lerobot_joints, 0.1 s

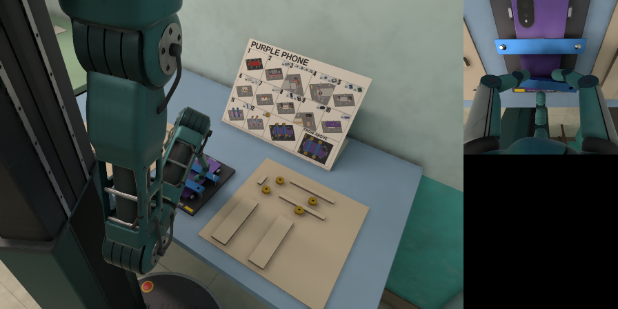R joints -74 -20 134 27 -84 141, 92 228 56, 0 0 -100, 47 -88 0, 44, tips 0 -30 152, 26 15 152, -26 15 152. Torso joints 731. Base. Camera 212 -382 719, 0 73 -68, 100 5 6
{"j1.pos": -74.4, "j2.pos": -19.6, "j3.pos": 134.4, "j4.pos": 26.6, "j5.pos": -84.1, "j6.pos": 140.9, "grip.pos": 29, "thumb_x.pos": 0.0, "thumb_y.pos": -30.0, "thumb_z.pos": 152.1, "index_x.pos": 26.1, "index_y.pos": 15.1, "index_z.pos": 152.1, "middle_x.pos": -26.1, "middle_y.pos": 15.1, "middle_z.pos": 152.3, "t1.pos": 731.0, "forward.pos": 0.0, "left.pos": 0.0, "turn_left.pos": 0.0}

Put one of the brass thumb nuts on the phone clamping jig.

{"j1.pos": -74.5, "j2.pos": -18.7, "j3.pos": 137.0, "j4.pos": 26.4, "j5.pos": -87.2, "j6.pos": 142.5, "grip.pos": 29, "thumb_x.pos": 0.0, "thumb_y.pos": -30.5, "thumb_z.pos": 152.3, "index_x.pos": 26.9, "index_y.pos": 15.6, "index_z.pos": 152.6, "middle_x.pos": -26.1, "middle_y.pos": 15.1, "middle_z.pos": 152.3, "t1.pos": 731.0, "forward.pos": -0.1, "left.pos": 0.0, "turn_left.pos": 0.0}
